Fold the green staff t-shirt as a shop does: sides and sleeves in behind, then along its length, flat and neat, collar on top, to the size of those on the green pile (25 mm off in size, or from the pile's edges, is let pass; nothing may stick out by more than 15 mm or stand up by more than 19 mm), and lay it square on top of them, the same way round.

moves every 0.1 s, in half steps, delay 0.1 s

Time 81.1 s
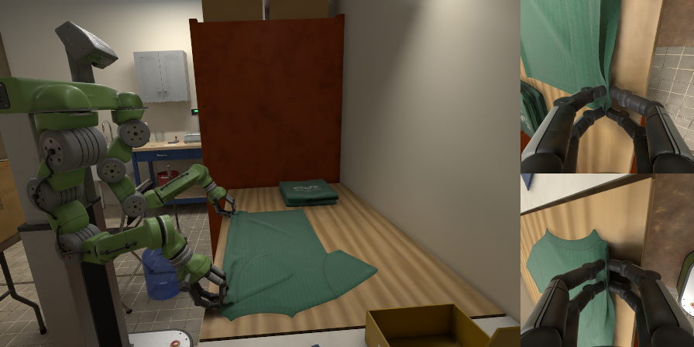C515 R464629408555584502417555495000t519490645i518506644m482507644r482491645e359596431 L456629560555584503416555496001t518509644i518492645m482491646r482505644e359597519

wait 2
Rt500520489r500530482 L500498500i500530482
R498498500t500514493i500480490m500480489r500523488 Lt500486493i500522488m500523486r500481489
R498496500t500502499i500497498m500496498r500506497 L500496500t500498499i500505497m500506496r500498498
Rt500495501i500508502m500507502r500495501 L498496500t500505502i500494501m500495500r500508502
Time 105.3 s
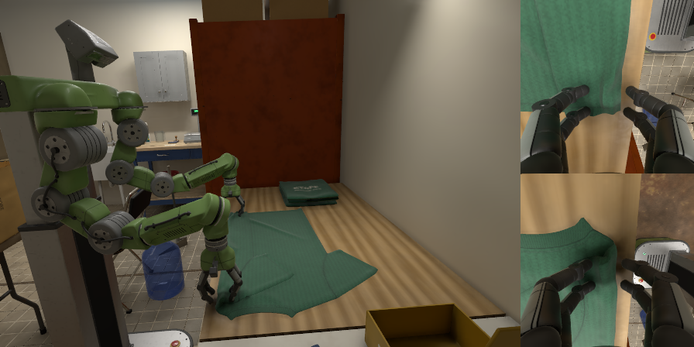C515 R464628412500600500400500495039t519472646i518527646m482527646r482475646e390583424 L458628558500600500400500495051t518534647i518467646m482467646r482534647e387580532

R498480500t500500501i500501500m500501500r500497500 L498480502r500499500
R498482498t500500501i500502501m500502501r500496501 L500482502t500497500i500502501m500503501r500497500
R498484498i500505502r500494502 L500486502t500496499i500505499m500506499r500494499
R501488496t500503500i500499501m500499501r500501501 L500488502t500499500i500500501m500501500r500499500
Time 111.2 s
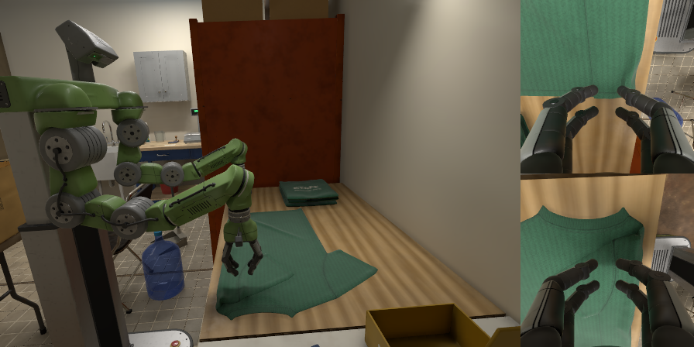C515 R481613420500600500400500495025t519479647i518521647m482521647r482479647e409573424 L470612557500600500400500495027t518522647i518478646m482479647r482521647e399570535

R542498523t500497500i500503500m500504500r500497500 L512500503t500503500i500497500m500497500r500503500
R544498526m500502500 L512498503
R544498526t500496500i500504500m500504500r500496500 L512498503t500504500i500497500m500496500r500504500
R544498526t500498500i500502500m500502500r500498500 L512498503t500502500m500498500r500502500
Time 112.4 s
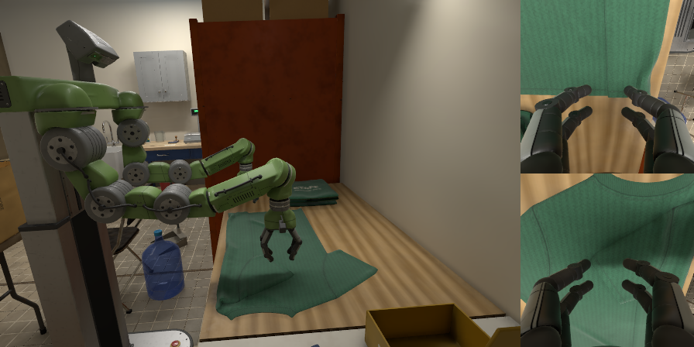C515 R510613436499600500400499495047t519468647i518531647m482531647r482469647e436565431 L478612559500600500400500495047t518532647i518469647m482469647r482531647e407568537

R533498519t500496500i500504500m500504500r500496500 L508498502t500503500i500496500m500496500r500504500
R525498516t500498500i500502500 L506498501
R514498509t500498500i500503500m500503500 Lt500502500
R507496506 L500496498
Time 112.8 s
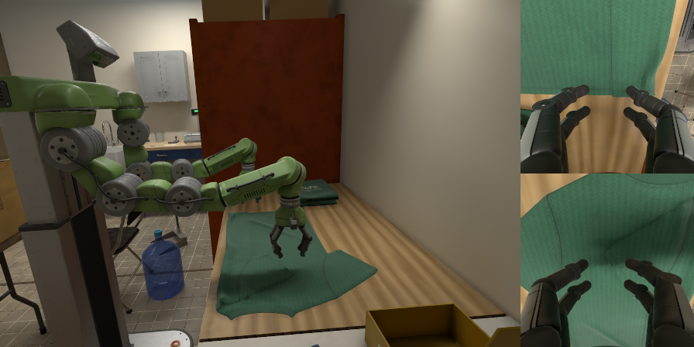C515 R517613439499600500400499495053t519465647i518534647m482535647r482465647e441561433 L481612559500600500400500495054t518535647i518465647m482465647r482535647e409568537

R502498500
L498498500
hold
hold
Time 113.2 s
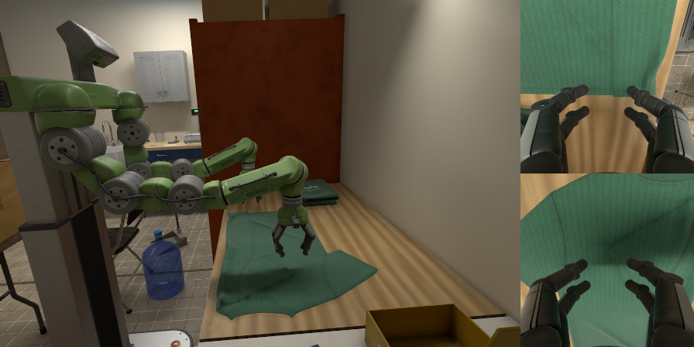C515 R518612440500600500400500495055t519464647i518536647m482536647r482465647e441561433 L481612559500600500400500495055t518536647i518465647m482465647r482535647e409568537

hold
B504500500
B512500500
B521500500
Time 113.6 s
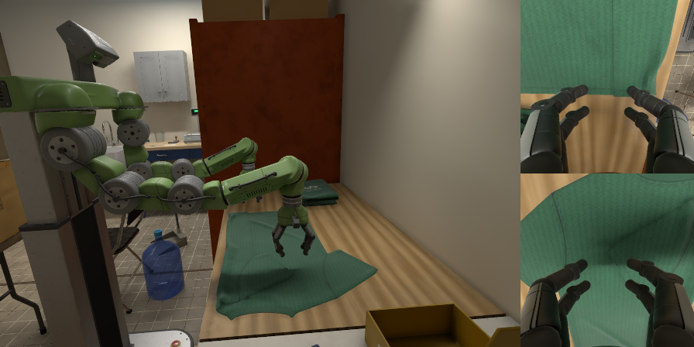C515 R519612440500600500400500495055t519464647i518536647m482536647r482465647e443561433 L482612559501600500400501495055t518536647i518465647m482465647r482535647e411568537

B529500500
B536500500
B543500500
B548500500
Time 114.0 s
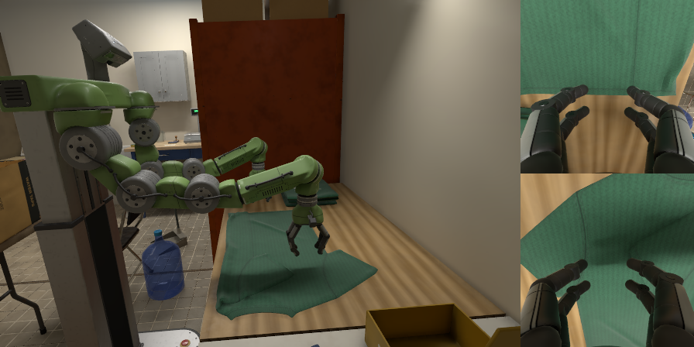C515 R534613441500600500400500495055t519464647i518536647m482536647r482465647e458561434 L497612560500600500400500495055t518536647i518465647m482465647r482535647e425568538

B551500500
B552500500
B552500500
B551500500
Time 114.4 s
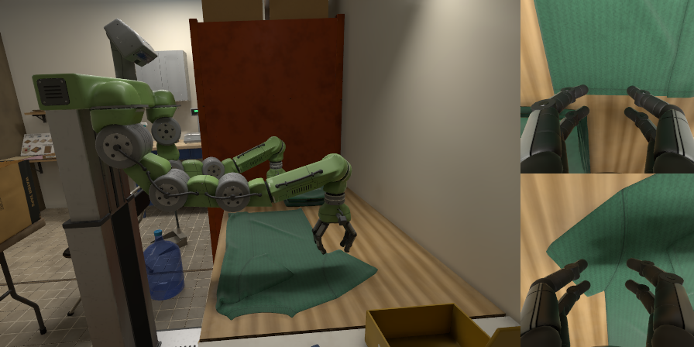C515 R556612442500600500400500495055t519464647i518536647m482536647r482465647e479561435 L519612562500600500400500495055t518536647i518465647m482465647r482535647e447568540

B549500500
B545500500
B539500500
B531500500
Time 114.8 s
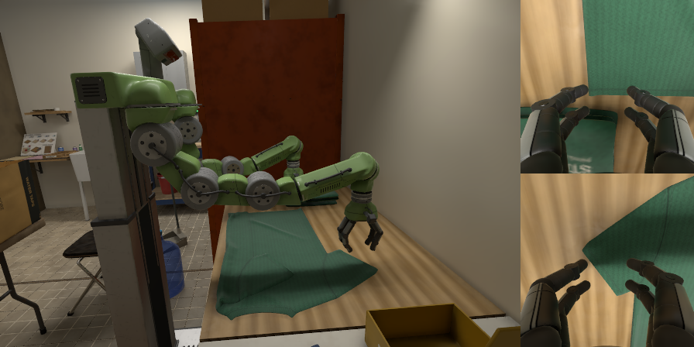C515 R575613443500600500400500495055t519464647i518536647m482536647r482465647e498561436 L538613563500600500400500495055t518536647i518465647m482465647r482535647e465568541

B524500500
B516500500
hold
hold
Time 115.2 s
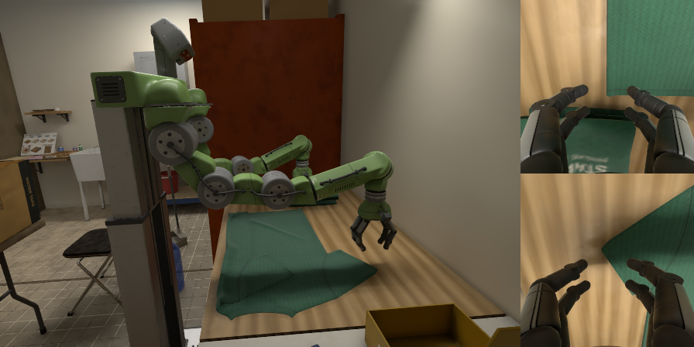C515 R582613443500600500400500495055t519464647i518536647m482536647r482465647e505561436 L545612563500600500400500495055t518536647i518465647m482465647r482535647e472568541

hold
hold
R500500500
hold
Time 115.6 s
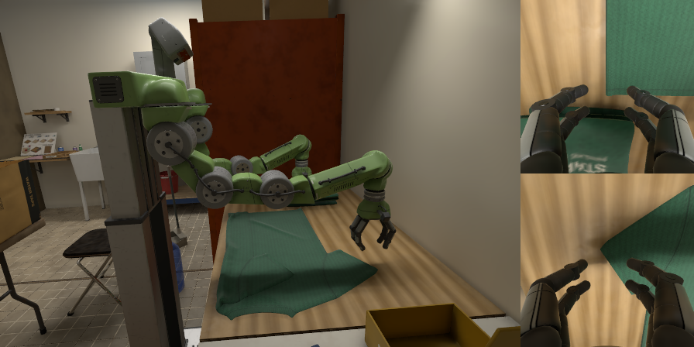C515 R581612443500600500400500495055t519464647i518536647m482536647r482465647e505561436 L544612563500600500400500495055t518536647i518465647m482465647r482535647e472568541

hold
hold
hold
R497500497 L496500499
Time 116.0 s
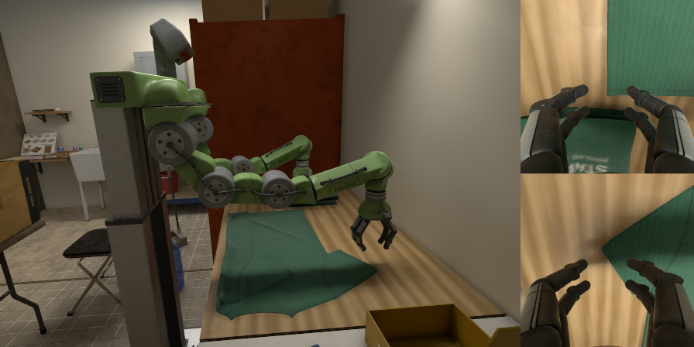C515 R582612444500600500400500495055t519464647i518536647m482536647r482465647e505561436 L545612563500600500400500495055t518536647i518465647m482465647r482535647e472568541

R497504497 L498504500
R497510495 L498510500
R495514493500500502500 L497514497500500502500
R494520490 L495520497
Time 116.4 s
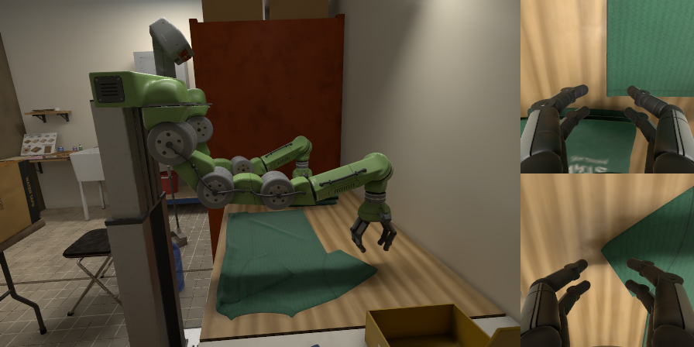C515 R581615443499600500400499495055t519464647i518536647m482536647r482465647e505562436 L544614563500600500400500495055t518536647i518465647m482465647r482535647e472569541

R492522488500500502500 L495524497500500502500
R492526488 L492526498
R494524489500500502500 L492524498502500502500
R494524490 L494524499
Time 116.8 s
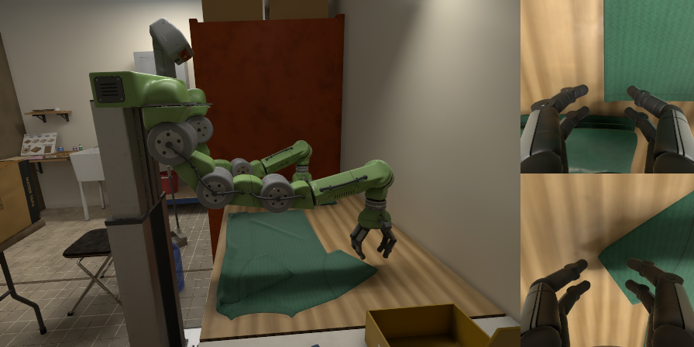C515 R580620440498600499400498495055t519464647i518536647m482536647r482465647e505564435 L543620563498600500400498495055t518536647i518465647m482465647r482535647e472571541

R494522490502500502500 L494524499500500502500
R493524492 L497522497500500502500
R497520493500500502500 L497520497
R497518495 L496518499500500502500
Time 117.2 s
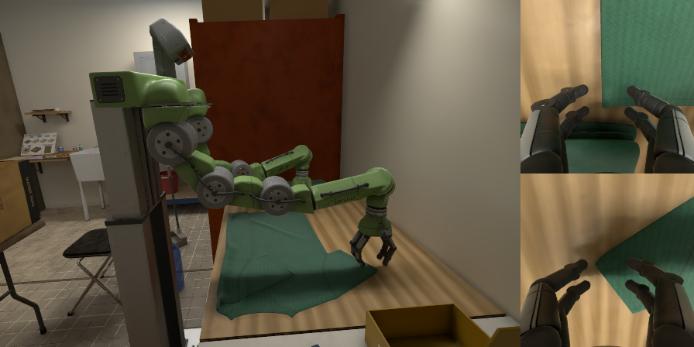C515 R580625439496600500400496495055t519464647i518536647m482536647r482465647e505565434 L543625563496600500400496495055t518536647i518465647m482465647r482535647e472573541

R497516497500500502500 L496518499500500502500
R496516499 L498516500
R498512500 L498514500
R496512499 L498512500
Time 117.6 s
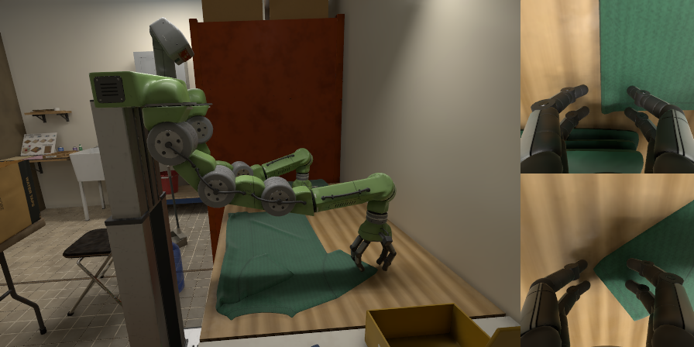C515 R580629439495600500400495495055t519464647i518536647m482536647r482465647e506565434 L543629563495600500400495495055t518536647i518465647m482465647r482535647e472575541

R496510499 L498510500
R496508499 L498506500
Rr500499500 L498504498
R497506497 L497504497m500499500
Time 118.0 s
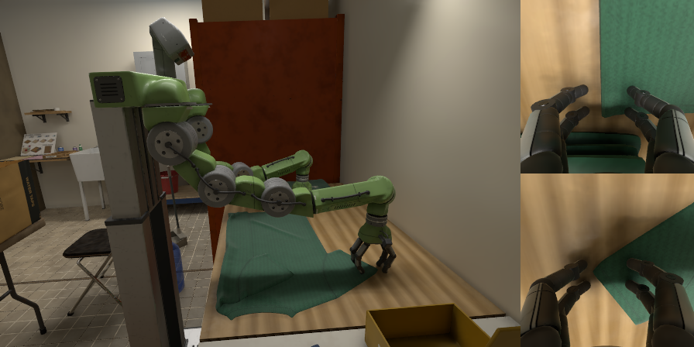C515 R580630439495600500400495495055t519464647i518536647m482536647r482465647e505566434 L543630563496600500400496495055t518536647i518465647m482465647r482535647e472575541

Rr500498500 L498506500500500502500
Rr500498500
Lm500499500
Li500499500
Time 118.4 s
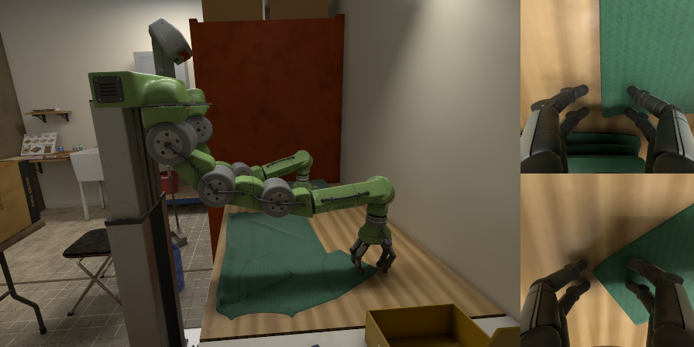C515 R580630439496600500400496495055t519465647i518536647m482536647r482465646e505566434 L543630563496600500400496495055t518536647i518464646m482464646r482536647e472575541

R496504499r500497500 L496504499
hold
Rt500502500i500498500m500498500r500500501 Lt500498500i500501501m500501501r500498500
R494504499t500504499i500494499m500494499r500506500 L496504499t500496499i500506500m500506500r500494499
Rt500510498i500486497m500486497r500514498 L494504499t500490498i500513498m500513498r500486497
R492504498t500517496i500476494m500476494r500525494 L492504498t500483496i500524494m500524494r500476494
R490504498t500517496i500476493m500476493r500526493 L492504498t500478494i500531490m500531490r500470490
R490500498t500511498i500486497m500486497r500515497 L492500498i500522493m500522493r500478493
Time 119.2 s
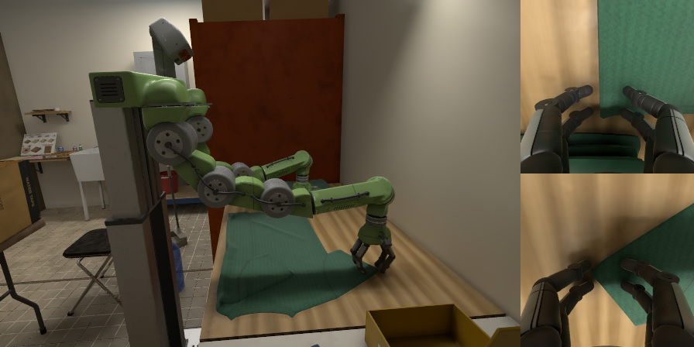C515 R579631439495600500400495495019t518480643i518516642m482515642r482485642e505567434 L542631563495600500400495495018t518519643i518485642m482485642r482514642e471576540

Rt500492504i500511505m500511505r500489505 Lt500492499i500510498m500510498r500490498
R494496501t500489504i500516506m500516506 L494498499t500502502i500497503m500499502r500502502
R492498500t500493503i500512504m500512504r500487504 L494498499t500508504i500488506m500491505r500510505
Rt500497501i500504501m500504501r500496501 L494498499t500512505i500483507m500485506r500516506
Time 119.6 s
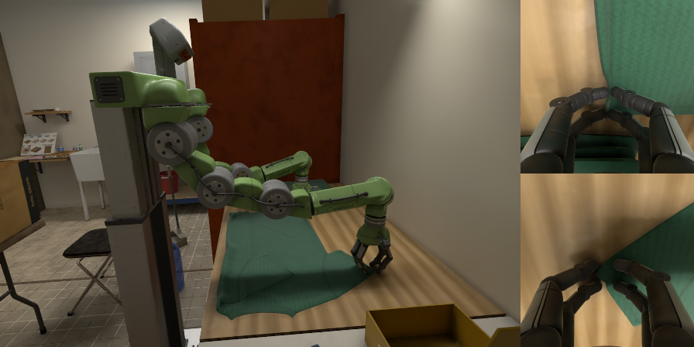C515 R578630439495600500400495495031t519476646i518523646m482522646r482478646e504568434 L541631562495600500400495495004t518513642i518493641m482491641r482508641e471576540

R492502498t500501501i500499501m500499501r500500501 L494498499t500508504i500487505m500488505r500512505
Rt500503499i500496499m500496499r500505499 Lr500507503
R492504498t500511497i500484495m500484495r500516495 L494502499t500499501i500500501m500500501r500501502
R492504500t500520492i500472488m500472488r500529488 L492502500t500496499i500505499m500505499r500496499
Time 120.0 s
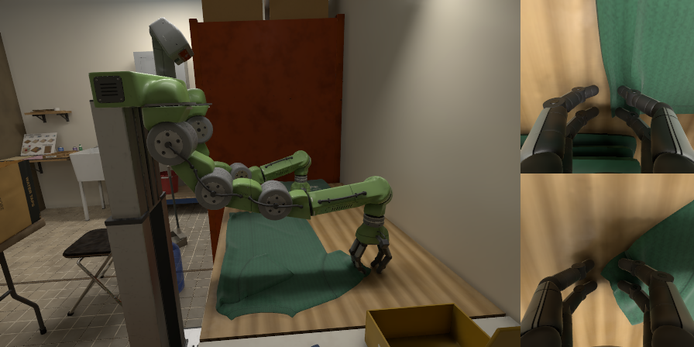C515 R578630439495600500400495495029t519476646i518522646m482522646r482478646e503568434 L541630562495600500400495495026t518522647i518479646m482480646r482521646e470576540

R492502500t500523491i500469485m500469485r500531485 Lt500491497i500513496m500513496r500488496
R494498499t500518493i500477489m500477489r500524489 L492504500t500485494i500522491m500522491r500479491
R494496499t500507499i500492499m500485495r500515495 L494502499t500482492i500525488m500525488r500475488
R494498499t500508498i500491498m500484494r500516494 L494498499t500484493i500522489m500522489r500478489
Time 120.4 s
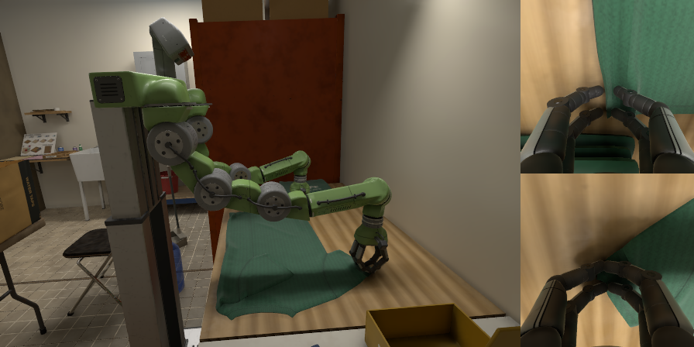C515 R577631439495600500400495495000t519492642i518502639m482508641r482493641e502569434 L539631562495600500400495495001t518510643i518494641m482493642r482508642e469576540

R492498498t500512495i500486494m500479490r500521490 L494498499t500486494i500519491m500521490r500479490
R492498498t500513494i500485492m500478489 L492498498t500485493i500520490m500522489r500478489
Rt500515493i500483491m500476487r500524487 Lt500484492i500522488m500524487r500476487
R494500501t500516492i500481489m500474485r500526485 L494500501t500482491i500523487m500525486r500475486
